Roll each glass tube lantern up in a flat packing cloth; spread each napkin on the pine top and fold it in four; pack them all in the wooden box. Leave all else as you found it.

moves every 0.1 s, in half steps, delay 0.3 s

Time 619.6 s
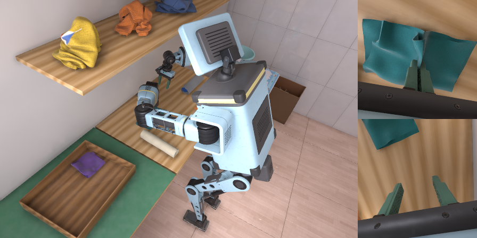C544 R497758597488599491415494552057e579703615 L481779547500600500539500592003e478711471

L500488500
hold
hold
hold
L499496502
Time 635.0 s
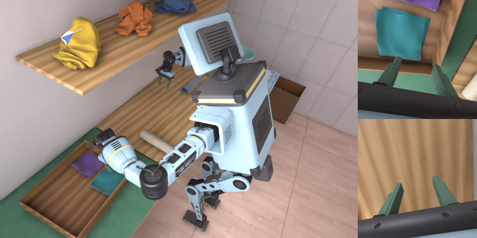C544 R497758597488599491415494552057e579703615 L448754429505599510549489586060e497691366

L563498578493502503500
L565504574492502502504
L564504576492504505500
L563504578492504505503
L564504576492502505500e445514584
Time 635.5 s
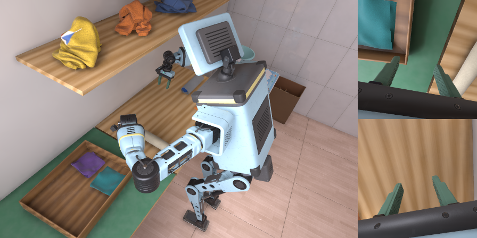C544 R497758597488599491415494552057e579703615 L465753449501600502552497585067e488692374

L562506575493502503503e448512597
L560508571493502503500
L557512565493502503500
L548518557495502504500
L541522548496502502500
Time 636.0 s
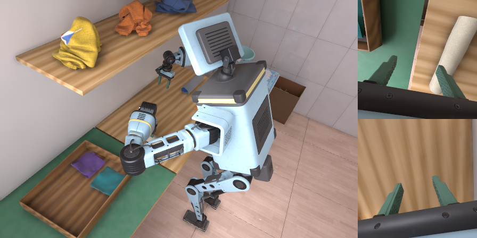C544 R497758597488599491415494552057e579702615 L483754469497600495554506584077e474697396

L534526541497502501500
L527528533499502502500
L522526525499502502500
L516522519499500502500e498508534
L511516513499500502500
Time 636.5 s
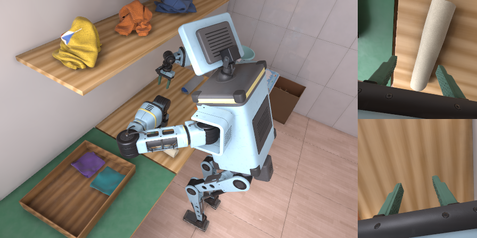C544 R497758597488599491415494552057e579703615 L495759484494599490556512582077e467703419

L507510509
hold
hold
hold
L500506500
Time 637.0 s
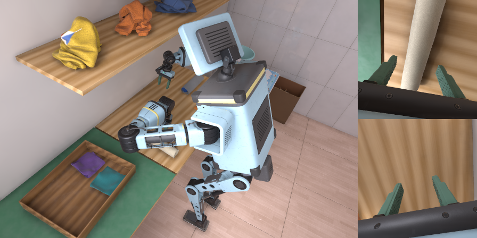C544 R497758597488599491415494552057e579703615 L500764489492599489556514582077e467706427

L500512500
L499522497
L498528496
L498532496
L499534497
L499532497
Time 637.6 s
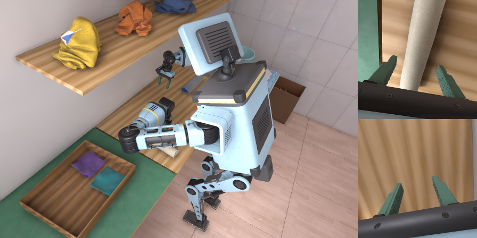C544 R497758597488599491415494552057e579703615 L500767489492599489556514582077e467708427

L499528497
L499524497
L498522496
L498520496
L499520497
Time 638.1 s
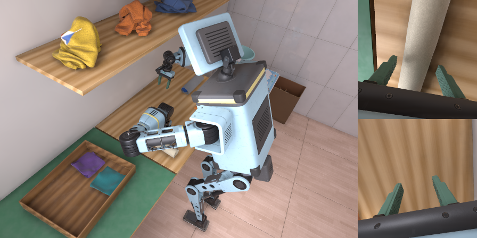C544 R497758597488599491415494552057e579703615 L499776488492599489556514582077e469712426

L498514499
L500510500
L500504500
hold
hold
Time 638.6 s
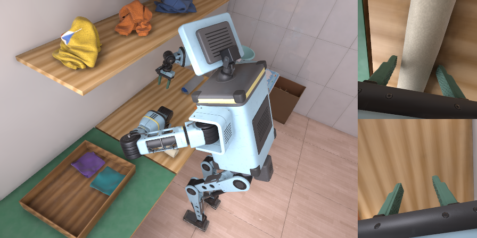C544 R497758597488599491415494552057e579703615 L499781487492599489556513582077e469715425

L500500500
L500500500500500500494
hold
hold
L500500500500500500495
hold
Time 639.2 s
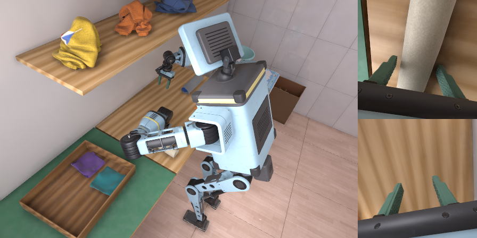C544 R497758597488599491415494552057e579703615 L499781487492599489556513582071e470715424

hold
L500500500500500500494
hold
L500500500500500500494
hold
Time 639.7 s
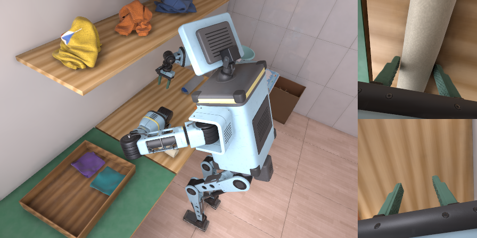C544 R497758597488599491415494552057e579703615 L499781487492599489556513582060e470715424

L500500500500500500494
hold
L500500500500500500494
hold
hold
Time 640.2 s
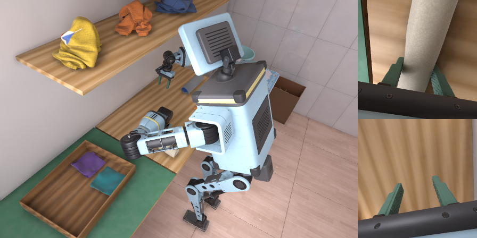C544 R497758597488599491415494552057e579703615 L499781487492599489556514582051e470715424

hold
L500498500
L500496500
L500490500
L500486500
L500482500
L499478502
L499472502e493480503
L498470499
L498466499
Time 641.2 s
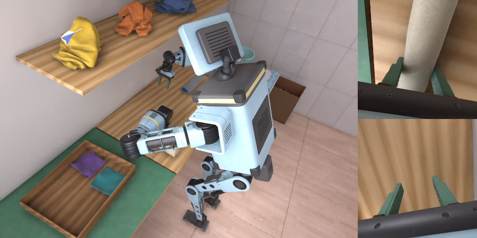C544 R497758597488599491415494552057e579703615 L499779487492599489556513582051e469714424

L498462499
L498462499
L497462498
L496466500
L497470501
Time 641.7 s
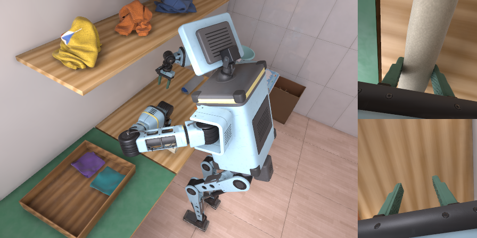C544 R497758597488599491415494552057e579703615 L498770487492599489556513582051e468709424

L498478499
L498486499
hold
hold
hold
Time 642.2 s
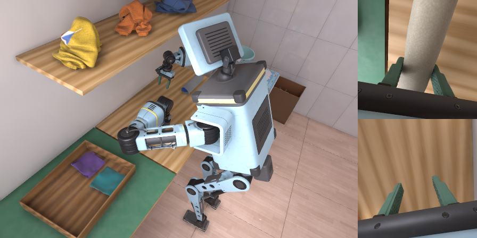C544 R497758597488599491415494552057e579703615 L498762486492599489556514582051e467705424

hold
L499494497
L494490494
L487484490
L482478487500498500500
L478472482
L474468477500498500500
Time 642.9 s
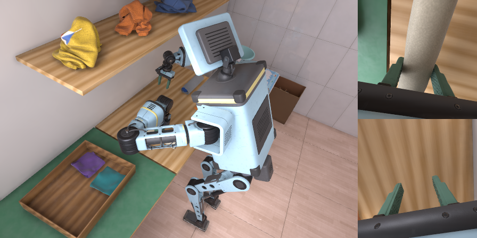C544 R497758597488599491415494552057e579703615 L497761486492599489556514582051e467704423

L467462473498496499500
L460460469498496499500e506468455
L455466466500496500500e510472448
L453472462e514478445
L448478455499496502500e518484443
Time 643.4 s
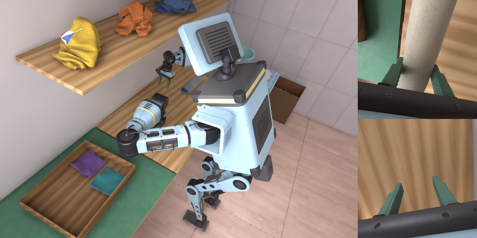C544 R497758597488599491415494552057e579703615 L490753481493599489554513583051e467699414

L444484453e521486442
L439490450499498502500e524490444
L434494446497498501500e525494447
L432496445497496501500e524494452
L433498444499496502500e525492454
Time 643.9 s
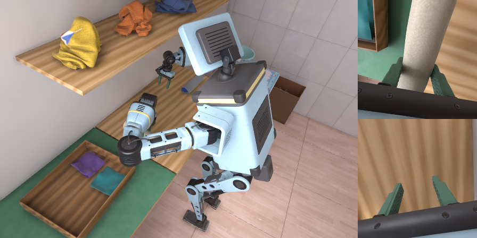C544 R497758597488599491415494552057e579703615 L477746470493599488551514585051e472693400

L433498444
L435498445499498502500
L434498446499496502500
L434498446499496502500
L433498444
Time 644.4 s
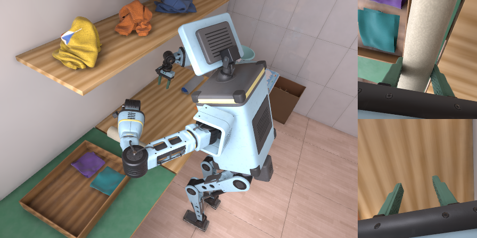C544 R497758597488599491415494552057e579703615 L459745455492599487549515586051e478692386

L435498445499498502500
L433498444499496502500
L435498445499496502500
L436500443e502492497
L441504443499498502500
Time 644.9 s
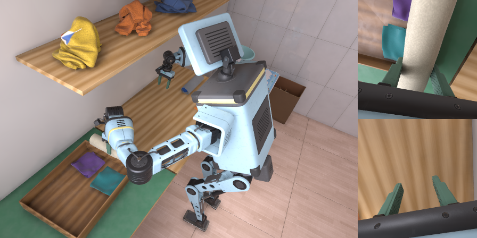C544 R497758597488599491415494552057e579703615 L440745441492599487547516587051e483692380

L446506442498498503500
L450510440496498502500
L453512439
L455514438497500501500
L459516436496500502500
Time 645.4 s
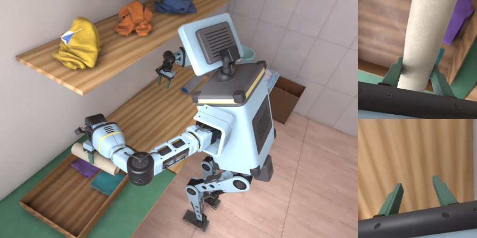C544 R497758597488599491415494552057e579703615 L423746425491599486544517588051e484691379

L461518437
L462520440496500502500
L464520443
L468522448496500502500
L472524453
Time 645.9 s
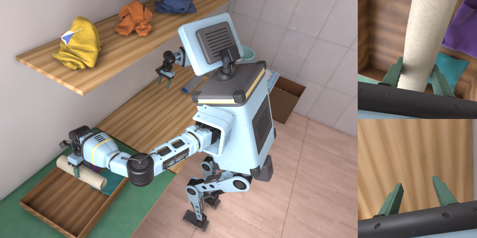C544 R497758597488599491415494552057e579703615 L410751407490598483544520588051e483693380

L475526460497500501500e489502514
L481526465496500500500
L485526475
L490526482497500501500
L492520486497500501500
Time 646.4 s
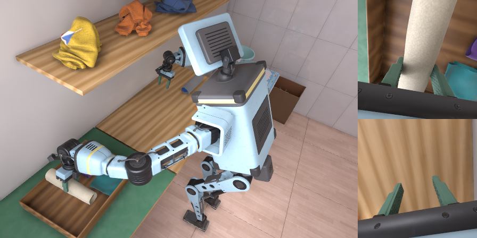C544 R497758597488599491415494552057e579702615 L402758394489597480543523587051e481694383

L495516490497500501500
L497512493
L499508495
hold
hold
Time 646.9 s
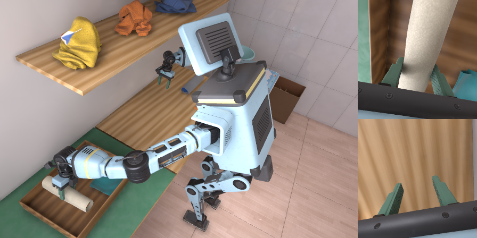C544 R497758597488599491415494552057e579703615 L399764390489597478543525587051e480696385

hold
L500498500
hold
L498500499
L498502496499500502500
L496504491497500501500
L493506484497500501500
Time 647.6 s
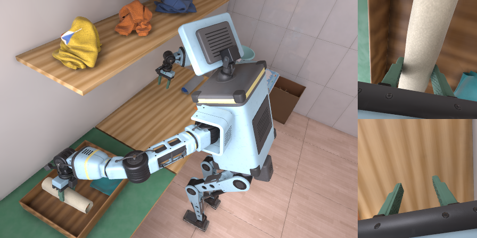C544 R497758597488599491415494552057e579703615 L399765389489597478543525587051e480697385

L491508480497500501500
L488512477496500502500
L488514474496500502500
L489514472496500502500
L488512474
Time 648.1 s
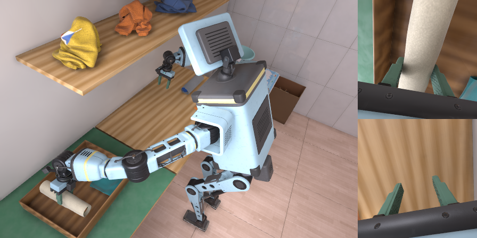C544 R497758597488599491415494552057e579703615 L397767385488596476543527586051e479698387

L488512477497500501500
L488514477496500502500
L491514480
L493514484
L496514488
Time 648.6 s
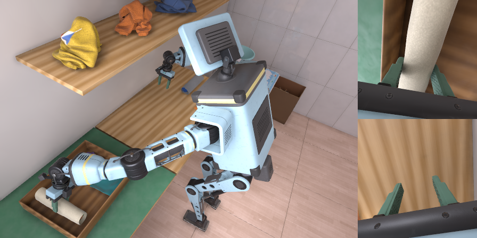C544 R497758597488599491415494552057e579703615 L394771378487595473542530585051e477701391

L495514490
L495512492
L496510495
L499506495
hold
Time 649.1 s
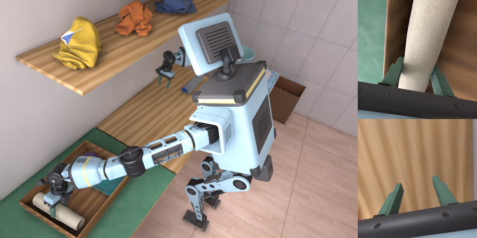C544 R497758597488599491415494552057e579703615 L392776374486595472542531585051e474705397

hold
L500500500
hold
hold
hold
hold
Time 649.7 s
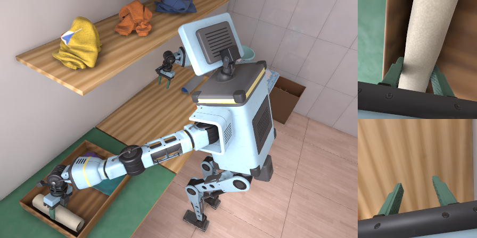C544 R497758597488599491415494552057e579703615 L392777373486595472542531585051e474706399

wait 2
L499500502
L499504502
L502506501
L502508501
L500506500
L499508502
L500506500
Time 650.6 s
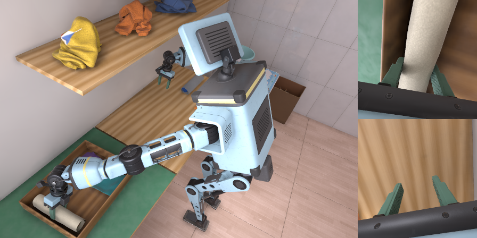C544 R497758597488599491415494552057e579703615 L392778374486595472542531585051e474706400

L502506501
hold
hold
hold
L500500500498500499490
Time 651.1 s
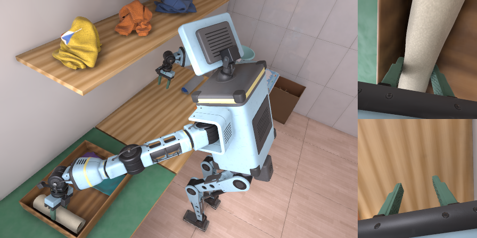C544 R497758597488599491415494552057e579703615 L392780374486595472542531585051e473708401

hold
hold
L502500501
L502500501500500500510
L502500501500500500504
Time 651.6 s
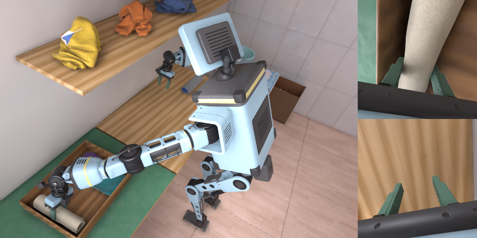C544 R497758597488599491415494552057e579703615 L392780374486595471542532585050e473708402

L501498503501500498503
L502490504
L503482507
L503476507
L504472509
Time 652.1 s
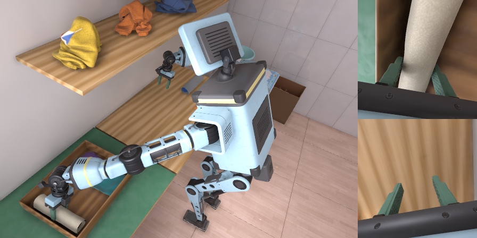C544 R497758597488599491415494552057e579703615 L392780374487595472542531585061e473708401

L504468509
L504470509
L504470512
L505470510
L504468509e509476482
